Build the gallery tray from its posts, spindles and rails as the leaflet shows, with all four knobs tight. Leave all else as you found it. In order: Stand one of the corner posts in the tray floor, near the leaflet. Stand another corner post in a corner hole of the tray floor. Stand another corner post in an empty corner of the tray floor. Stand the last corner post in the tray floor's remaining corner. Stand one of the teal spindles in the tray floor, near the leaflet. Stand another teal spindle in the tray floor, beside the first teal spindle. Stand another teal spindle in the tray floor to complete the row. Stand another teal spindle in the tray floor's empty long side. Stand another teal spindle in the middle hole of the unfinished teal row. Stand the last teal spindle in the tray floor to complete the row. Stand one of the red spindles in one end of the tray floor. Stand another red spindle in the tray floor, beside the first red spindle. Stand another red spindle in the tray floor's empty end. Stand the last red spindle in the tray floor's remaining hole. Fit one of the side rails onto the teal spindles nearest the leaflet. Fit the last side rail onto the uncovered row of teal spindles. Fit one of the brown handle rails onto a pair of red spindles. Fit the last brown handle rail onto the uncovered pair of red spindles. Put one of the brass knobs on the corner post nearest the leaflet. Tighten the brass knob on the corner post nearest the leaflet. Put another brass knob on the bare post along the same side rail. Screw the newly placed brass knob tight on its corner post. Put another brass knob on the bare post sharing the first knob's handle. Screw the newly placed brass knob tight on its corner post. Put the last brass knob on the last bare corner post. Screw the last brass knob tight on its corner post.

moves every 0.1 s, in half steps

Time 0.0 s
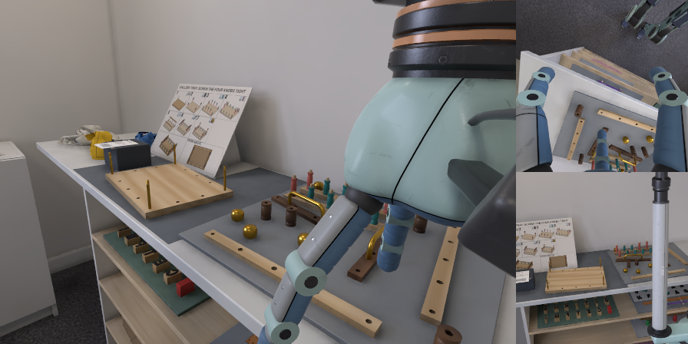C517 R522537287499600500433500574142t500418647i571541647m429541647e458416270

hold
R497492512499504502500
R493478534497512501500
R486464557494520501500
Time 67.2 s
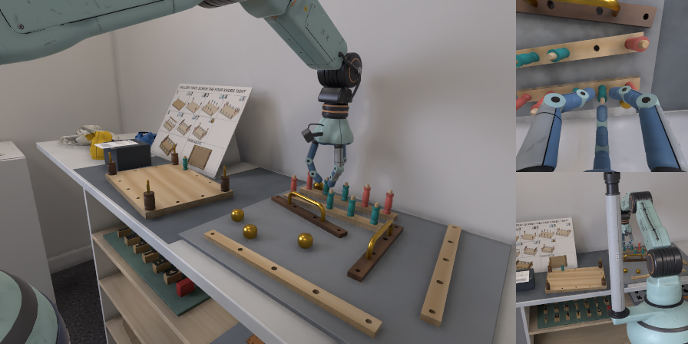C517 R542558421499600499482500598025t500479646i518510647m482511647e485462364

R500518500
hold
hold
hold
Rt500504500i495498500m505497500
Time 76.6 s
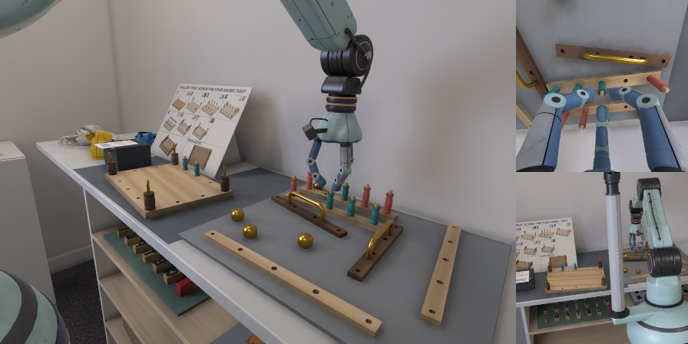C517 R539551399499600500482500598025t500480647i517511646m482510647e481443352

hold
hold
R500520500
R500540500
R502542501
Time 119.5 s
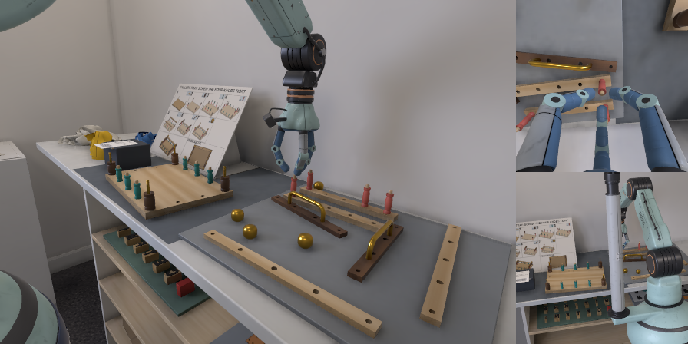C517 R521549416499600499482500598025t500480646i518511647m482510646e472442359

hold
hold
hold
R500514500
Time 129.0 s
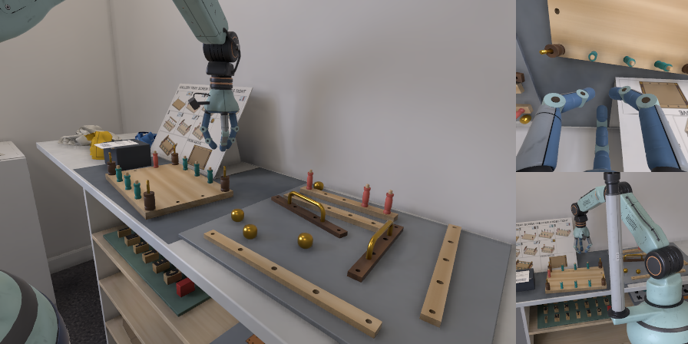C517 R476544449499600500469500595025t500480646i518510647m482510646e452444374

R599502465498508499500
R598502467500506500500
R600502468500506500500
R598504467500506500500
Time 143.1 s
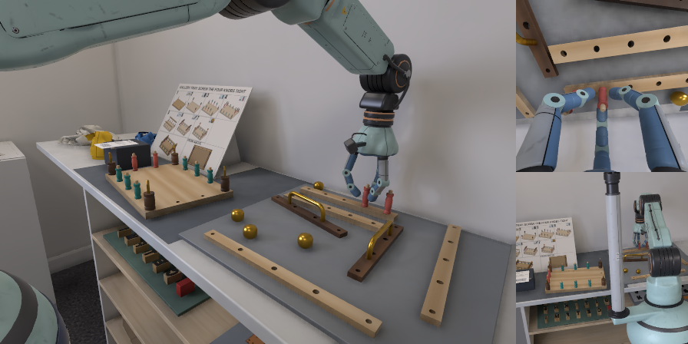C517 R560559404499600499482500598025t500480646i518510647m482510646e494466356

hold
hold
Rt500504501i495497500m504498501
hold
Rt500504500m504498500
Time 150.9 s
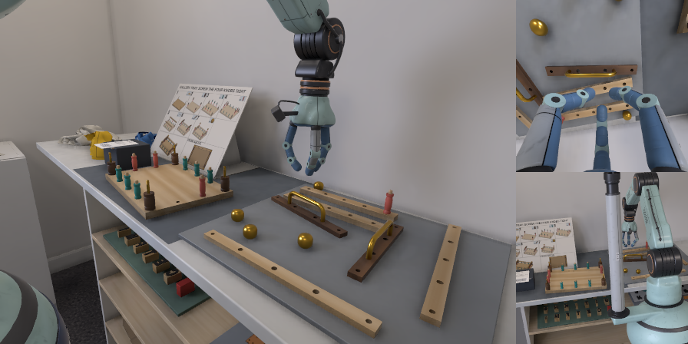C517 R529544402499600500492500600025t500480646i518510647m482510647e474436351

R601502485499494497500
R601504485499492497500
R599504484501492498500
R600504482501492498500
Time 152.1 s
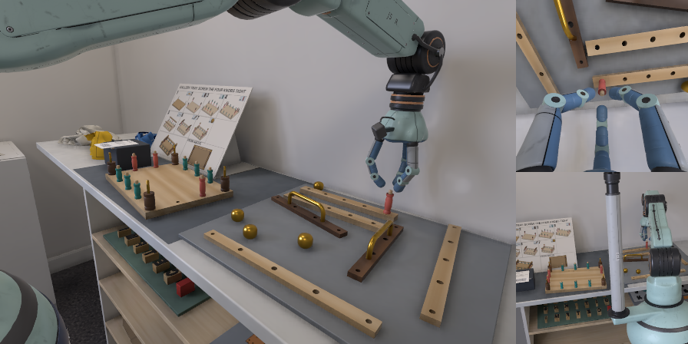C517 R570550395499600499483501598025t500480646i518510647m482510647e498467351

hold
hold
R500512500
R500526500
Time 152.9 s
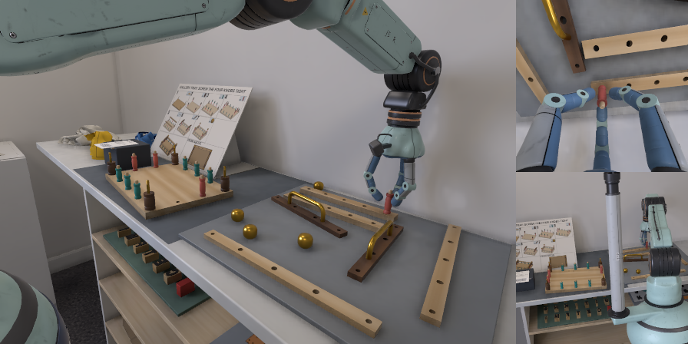C517 R570558395499600499483501598025t500480646i518510647m482510647e499470352

R500510500
hold
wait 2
Rt500504500i496497500m504498500
hold
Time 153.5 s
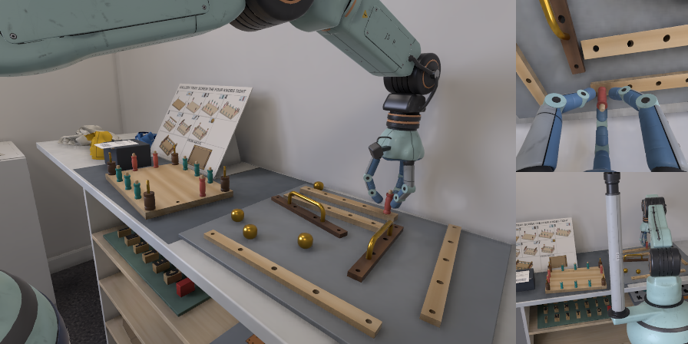C517 R570559395499600499483501598022t500482646i516509647m483509647e499470352

Rt500504500i496497500m504498500
Rt500504500i495497500m504497500
Rt500504500i495498500m504497500
Rt500504500i495498500m504497500
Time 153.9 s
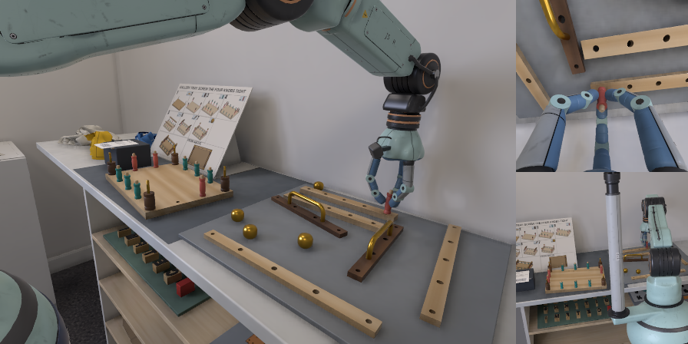C517 R570559395499600499483501598012t500486647i512507647m487507647e499470352

Rt500501500i498499499m501499499
Rt500504498i493496496m506497496
Rt500508496i489493493m511494493
Rt500511494i486492491m514492491
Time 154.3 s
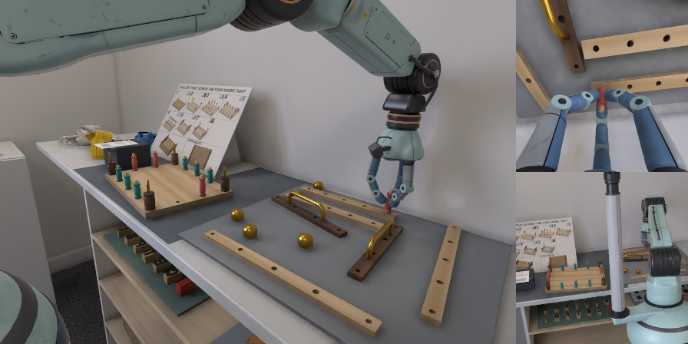C517 R570559395499600499483501598010t500487646i511506646m488506646e499470352

Rt500510495m513493493
R500498500i487493492
R500488500
R500472500
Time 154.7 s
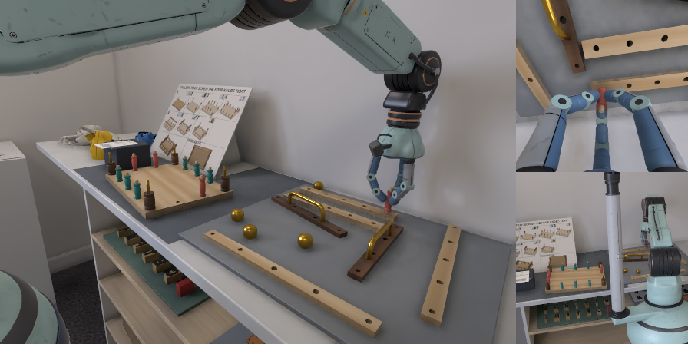C517 R570557395499600499483501598009t500487646i511506646m489506646e498470352

R500464500
R500470500
R500480500
hold
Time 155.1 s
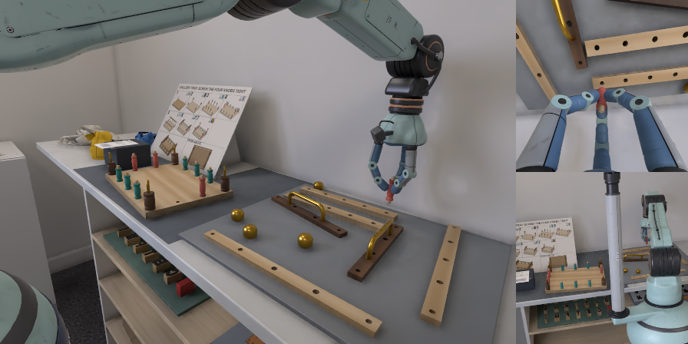C517 R570551395499600499483500598009t500487646i511506646m489506646e498467351

hold
hold
R493476500
R483452501
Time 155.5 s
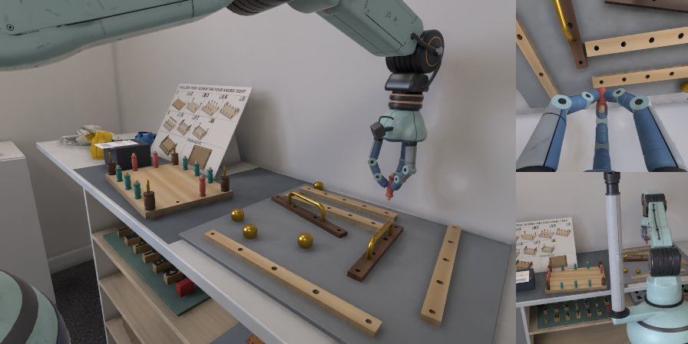C517 R569550395499600499483501598009t500487646i511506646m489506646e497466351

R450450502500502500500
R418466503500506500500
R398484505500508500500
R395502506499506502500
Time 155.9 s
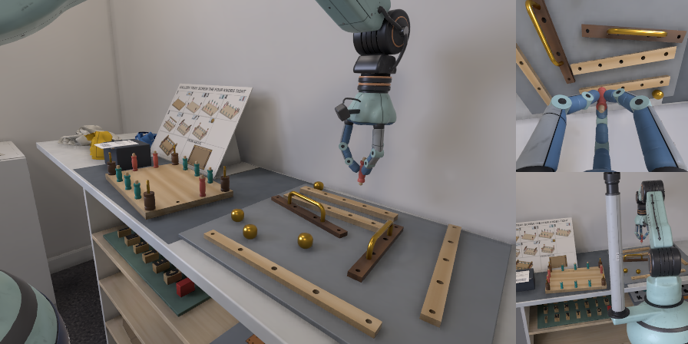C517 R551542397500600500487500599009t500487646i511506646m489506646e486447350

R395510506499506502500
R395510506499508502500
R393510506499508502500
R393510506500506500500
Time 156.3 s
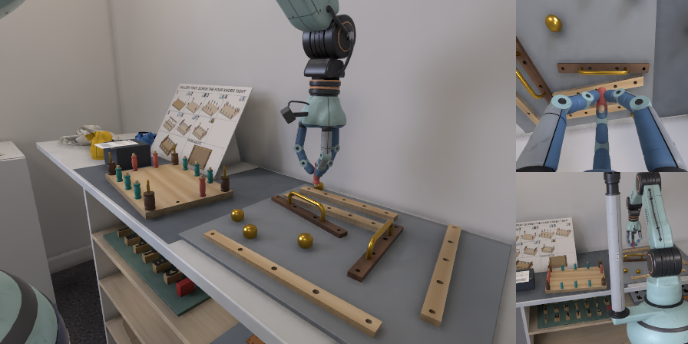C517 R527544398500600499492501600009t500487646i511506646m489506646e474435349

R394510505502506501500
R394510505501506503500
R395510506499508502500
R394510507499508502500
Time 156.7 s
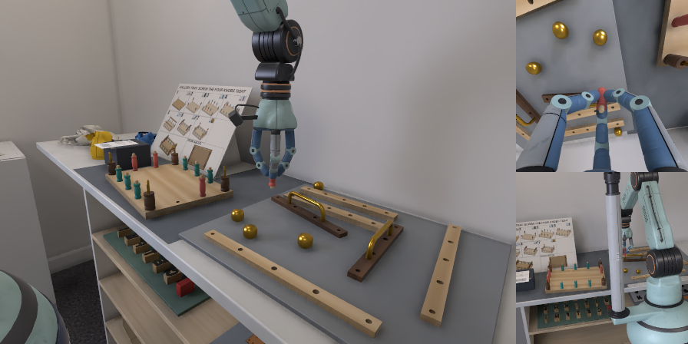C517 R504546400501600499498501600009t500487646i511506646m489506646e463427348

R394510507499506502500
R395510506501506503500
R394510505501506503500
R394510505499506502500
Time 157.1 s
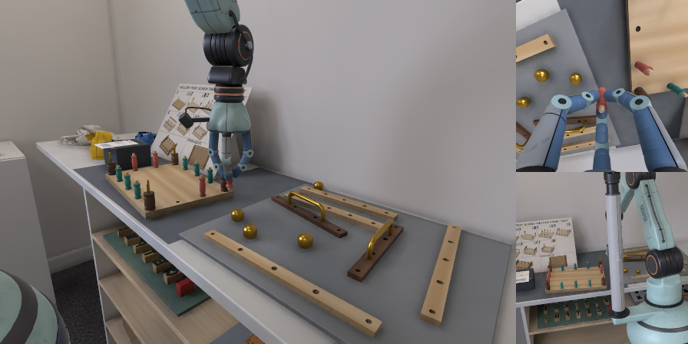C517 R481549401500600499502501600009t500487646i511506646m489506646e453422348

R395510506499508502500
R397510507502508501500
R408514504502506501500
R424518505501504503500
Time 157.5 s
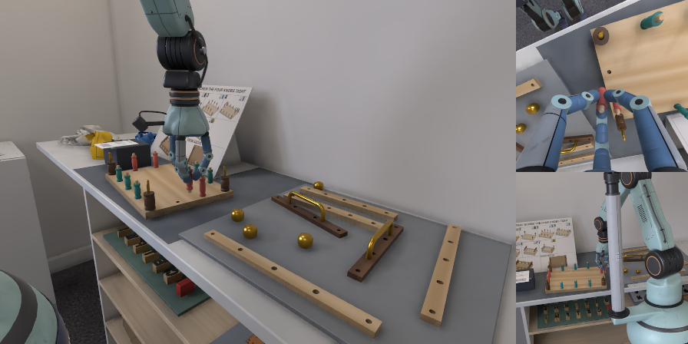C517 R459551402501600499507501600009t500487646i511506646m489506646e445420349

R453520504
R477522502499502502500
R493514500
hold
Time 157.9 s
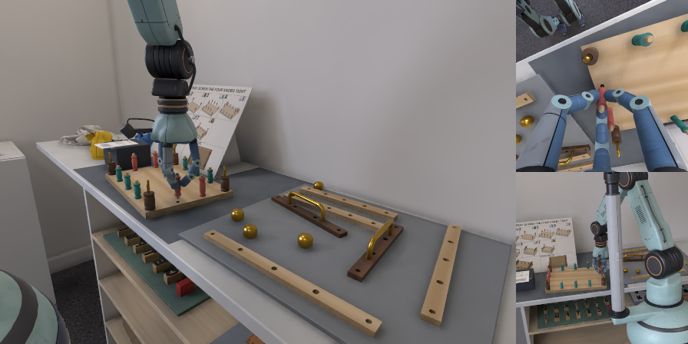C517 R455555403500600499508501600009t500487646i511506646m489506646e443421352

R500500500
hold
hold
R500506500t500510495m512492494
R500512500
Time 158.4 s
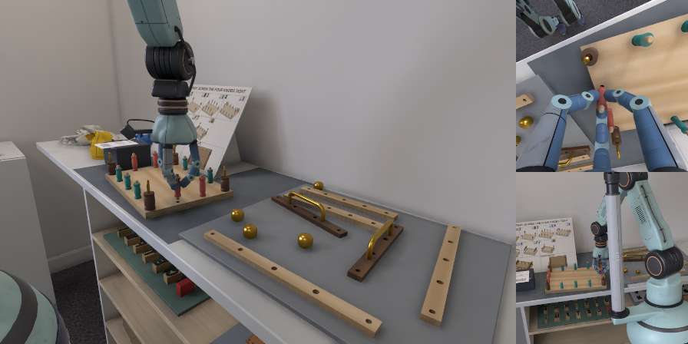C517 R454556403500600499508501600009t500487646i511506646m489506646e444422352

R500514500
R500514500
R500514500
R500512500
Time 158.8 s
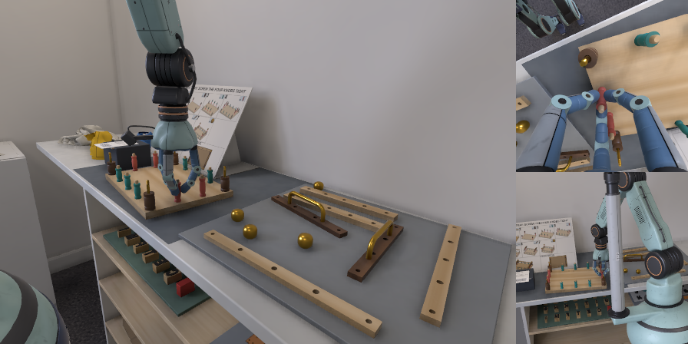C517 R454559403500600499508501600009t500487646i511506646m488506647e444423354

R500508500
hold
hold
Rt500505498i494497497m506496497
R500502500t500499500i499500500m501500500
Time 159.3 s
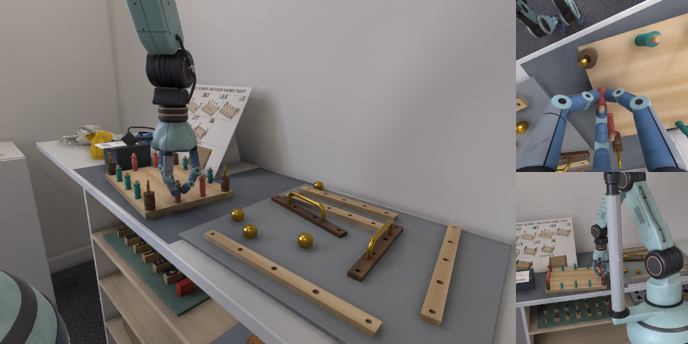C517 R454559403500600499508501600009t500487646i511505646m489506646e444424355

Rt500498500i502501500m498501500
Rt500496500i503502500m496502500
Rt500494500i506504500m494504500
Rt500494500i506504500
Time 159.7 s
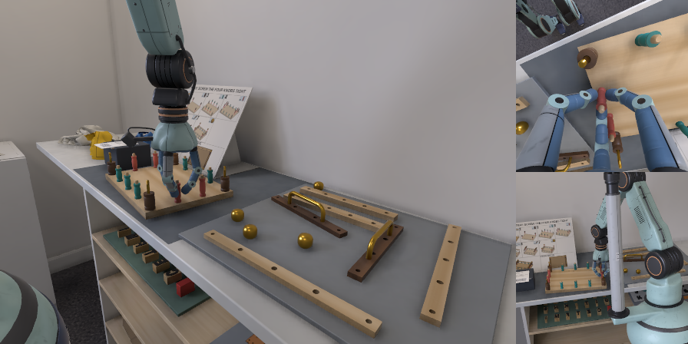C517 R454559403500600499508501600017t500483646i514507646m485508647e444424355

Rt500497500i504503500
Rm499501500
R501486498
R502460497500498500500
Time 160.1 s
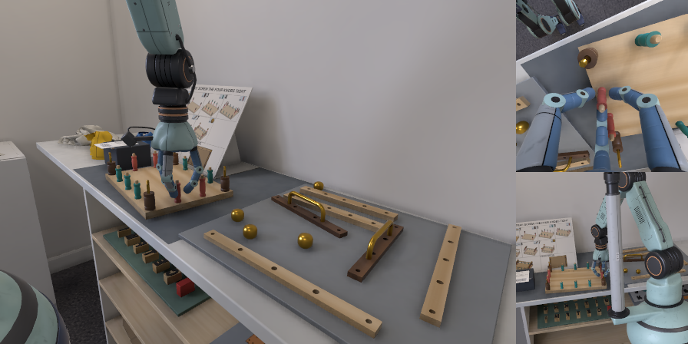C517 R455558403500600499508501600025t500480646i518510646m482510647e444423354

R514434490500490500500
R528416477500480500500
R538418469500474500500
R541430469500474500500
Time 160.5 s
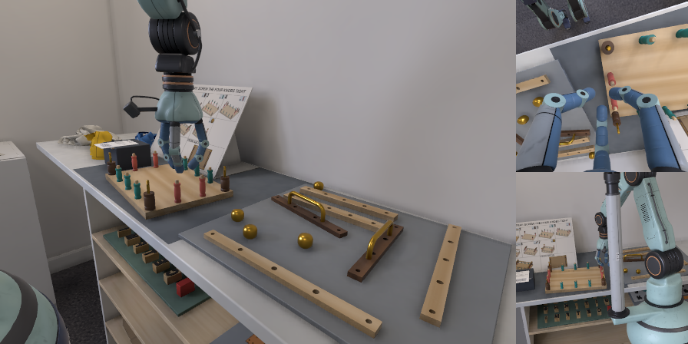C517 R459544400500600500498500600025t500480646i518510646m482510647e442415341

R534450476500478500500
R524466484498484499500
R515482491498490499500
hold
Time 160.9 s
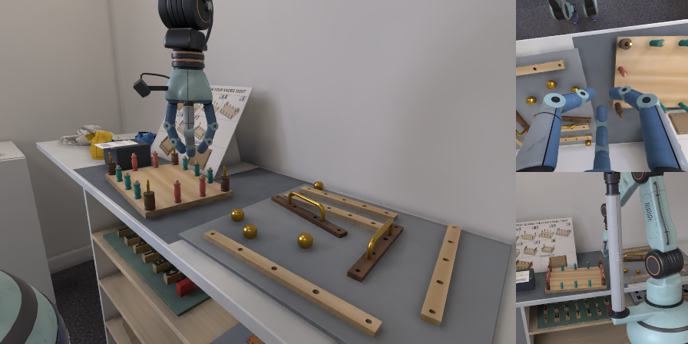C517 R466533395500600500483500598025t500480646i518510646m482510647e442412334

hold
R500500500
hold
Rt500497502i503501502m497502501
Rt500482505i515509505m485509504
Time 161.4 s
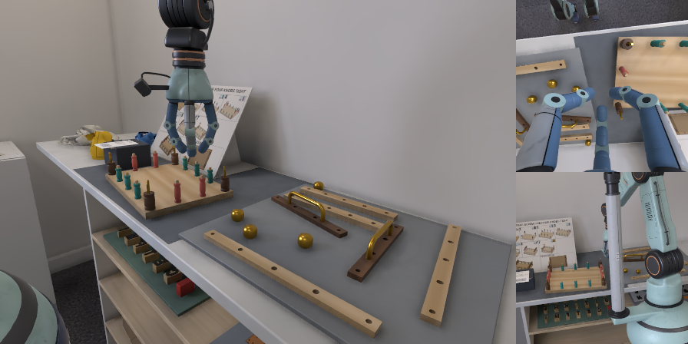C517 R466533394500600499482500598028t500478647i519511647m481511647e442412333

Rt500464506i534520505m466520505
Rt500448500i542525500m455526500
Rt500457496i540523495m460523496
hold
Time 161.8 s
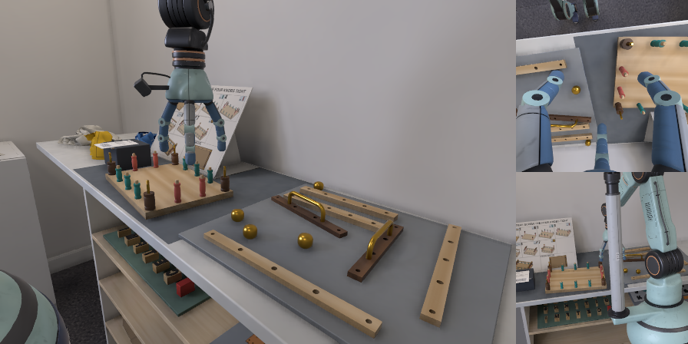C517 R466533394500600499482501598131t500425649i563536649m436537649e442412333

Rt500487496
hold
Rt500496499
hold
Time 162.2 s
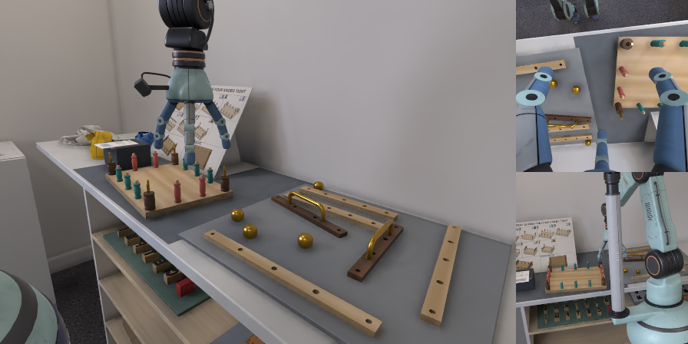C517 R466533394500600499482501598142t500417647i570541646m430541647e442412333

R501500498t500505500i496497500m503498499
R512504484500498500500t500514500i489494500m510494499
R528510463i489494500
R545516443500496500500t500510500i490494500m510494500
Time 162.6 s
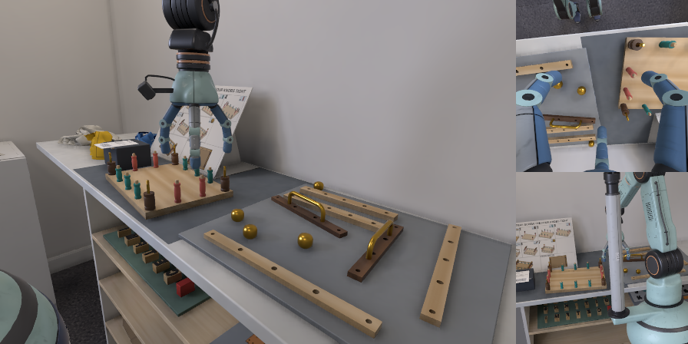C517 R470535389499600500481500598124t500430647i560535647m439535646e442412332

R557520427500494500500t500507500i490494500m510494500
R561522420500494500500t500506500i490494500m511494500
R562522419498494499500t500505500i490494500m510494500
R563520421498494499500t500506500i490494500m510494500
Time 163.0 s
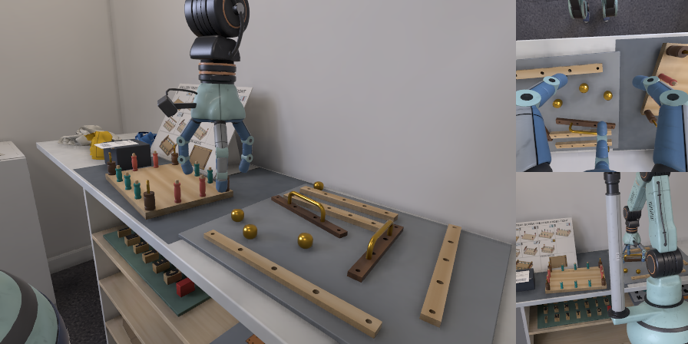C517 R483539372499600500476500597102t500437647i549528647m451528647e445411328

R563522421499494497500t500507500i490494500m511494500
R562524419499494497500t500508499i490494498m511494499
R562524419498494499500t500509500i490494495m510494495
R560532422497494498500t500509500i490494491m510494491
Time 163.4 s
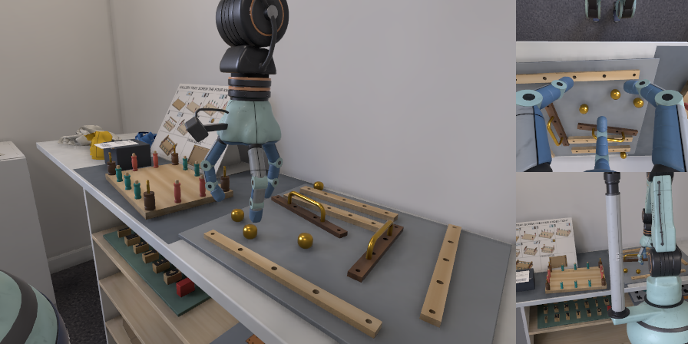C517 R496545354499600501472499596075t500447647i536521644m464521644e451412325

R556544429497494498500t500509500i489494488m511493487
R545554446498496499500t500511496i496498494m504498494
R530558462t500512492i496498494m504498494
R514548481t500512490
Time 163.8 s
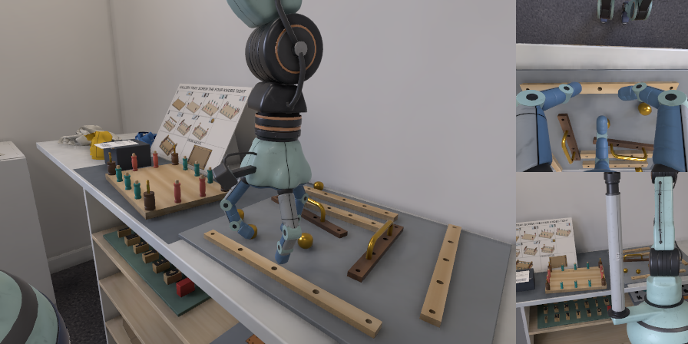C517 R505556343499600500470500595054t500461641i528516634m472516634e463417326

R504534493t500511491i499500499m501500499
R500518500t500506499i496498498m504498498
Rt500500499i499500500m501500500
R500502500t500500497
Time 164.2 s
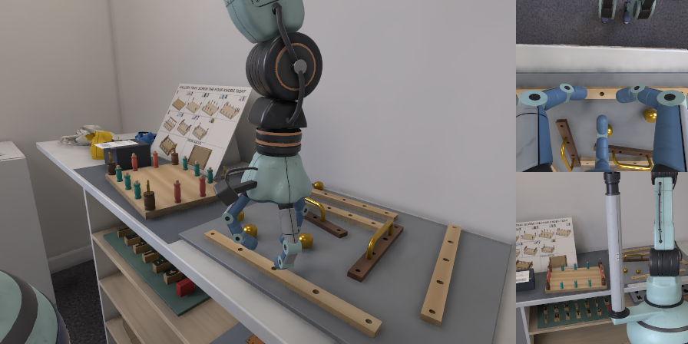C517 R505559343499600500470500595045t500468637i526515632m474515632e466419328

Rt500500498i499499499m501499499
Rt500503499i495497498m505497498
Rt500501498i501500500m499500500
Rt500501498
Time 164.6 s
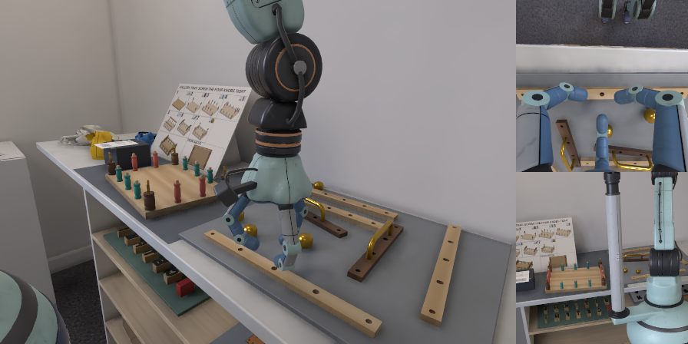C517 R505560343499600500470500595041t500469634i523514631m477514631e466419328

R500500500500498500500
hold
hold
R500518500
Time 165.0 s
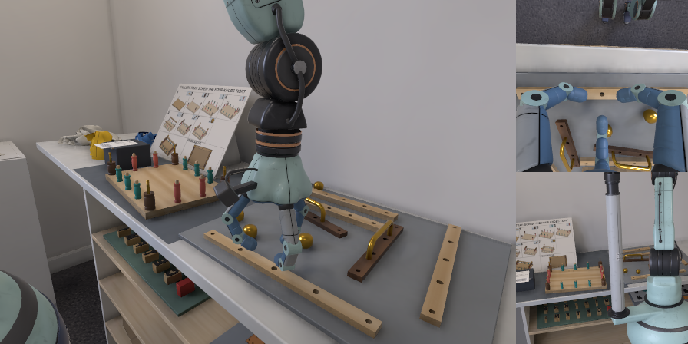C517 R505560343499600500469500595046t500469633i527515632m473515632e466419328

R500536500
R501542503
R502536501
R500524500
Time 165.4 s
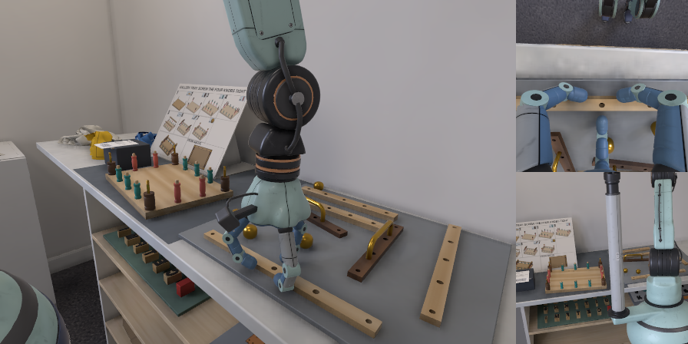C517 R505568343499600500469500595046t500469633i527515632m473515632e473424331

R498514499
R498508499
hold
R500500500
hold
Rt500504500i495497500m505497500
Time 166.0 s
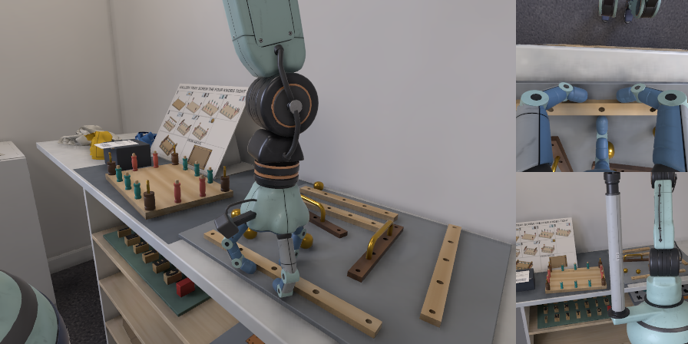C517 R505570343499600500469500595046t500469633i527515632m473515632e474425332

Rt500510500i490494500m510494500
Rt500507500
R500498500i496498500m504498500
Rt500503500i501501500m499501500
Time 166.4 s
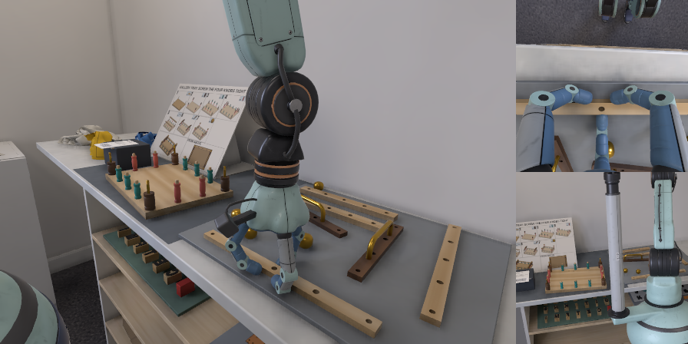C517 R505569343499600500469500595030t500476633i519510633m480512633e474425332

hold
Rt500499500i499500500m501499499
Rt500499498i495498498m505496497
Rt500501498i493496497m508495496
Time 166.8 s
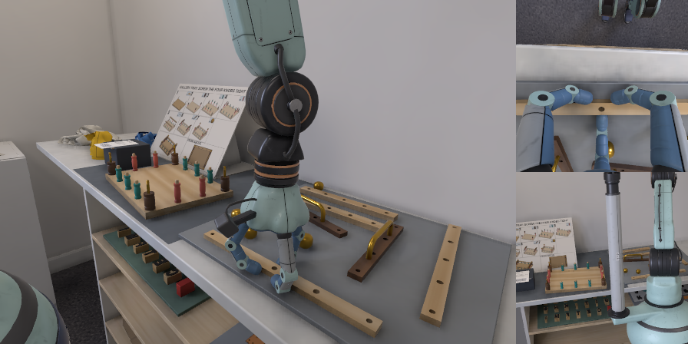C517 R505569343499600500469500595030t500476632i519510632m479511633e474425332

Rt500504497i493496496m508495496
hold
hold
Rt500502499i495500498
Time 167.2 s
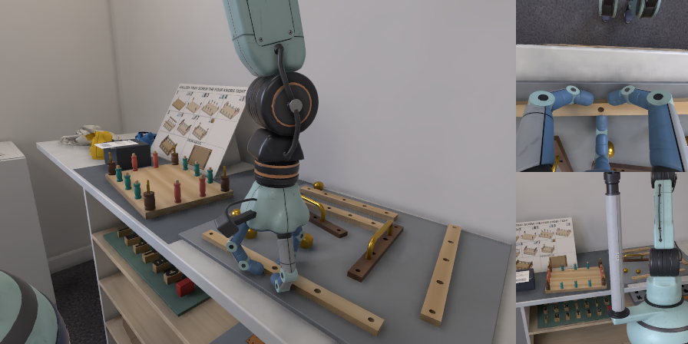C517 R505569343499600500469500595026t500478631i517507631m480511632e474425332

hold
hold
Ri495501498
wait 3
R500494500
R500486500
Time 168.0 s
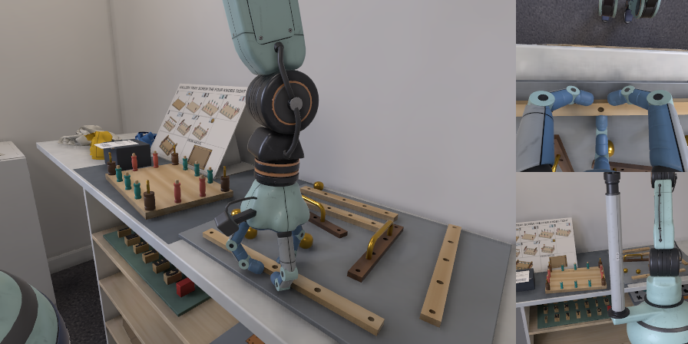C517 R505569343499600500469500595026t500478631i517507631m480511632e474425332

R500478500
R500474500
R500474500
R500478500
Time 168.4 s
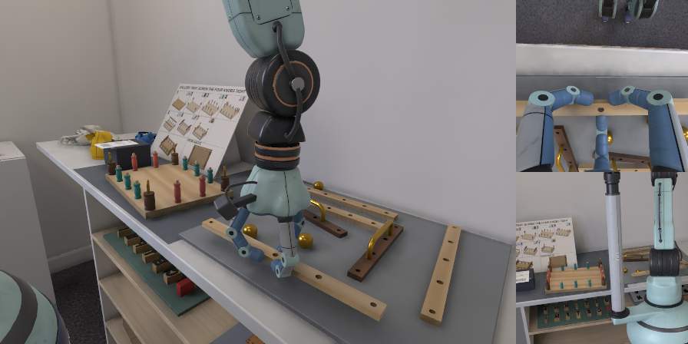C517 R505563343499600500469500595026t500478631i517507631m480511632e470422330

R500486500i494502498
hold
hold
R499474506t500502499i494501498m509495495
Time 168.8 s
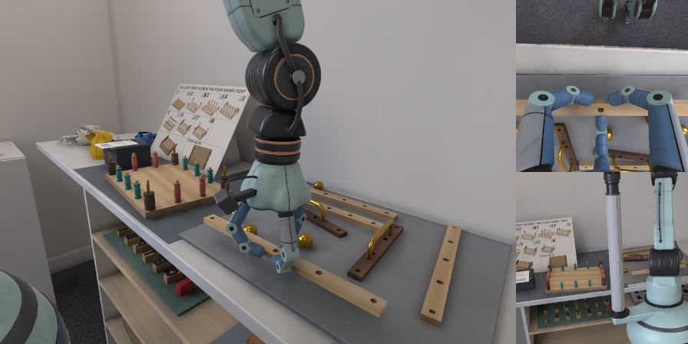C517 R505561343499600500469500595026t500478631i517508631m480511632e468421329

R492450516t500503498i492501497m511494494
R478446543500502500500
R465454572
R456472590500504500500t500504498i493498496m510495495
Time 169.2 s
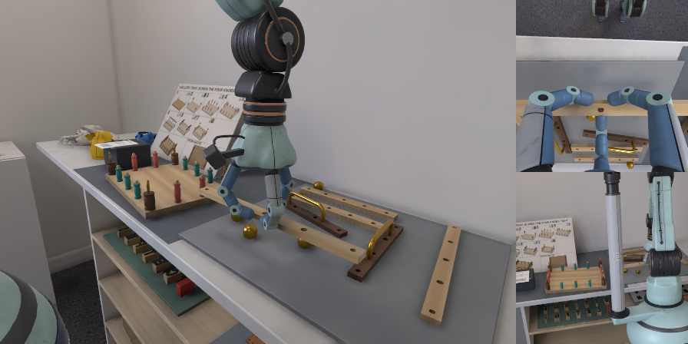C517 R499551355500600499470501596026t500478631i517508631m480511632e458416328

R453486598
R453494598501504503500
R451496599501506503500
R451496599i494500497
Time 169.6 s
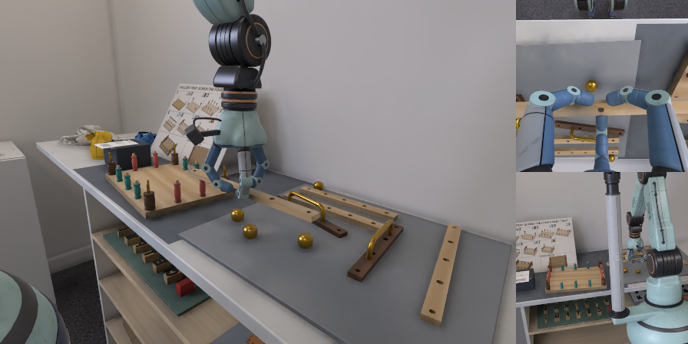C517 R489549376500600498474501597025t500479631i516506631m480511632e454416335

R452496600502504501500i494501497
R452498600502504501500
R452496600502504501500m510494494
R452496600502504501500
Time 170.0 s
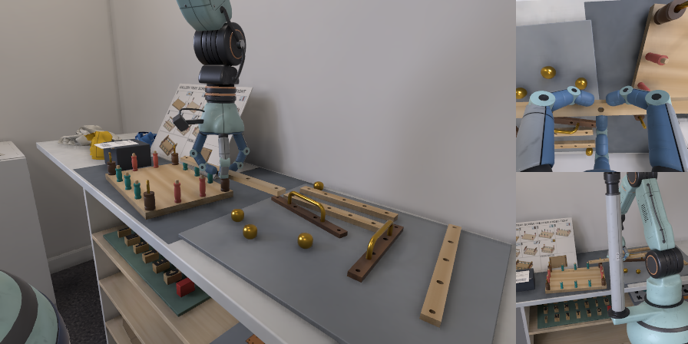C517 R479548398500600498477502597025t500479631i516506630m480511632e452420345

R451496599501504503500i493502497
R451496599501504503500
R452496600502504501500
R453496598500504500500
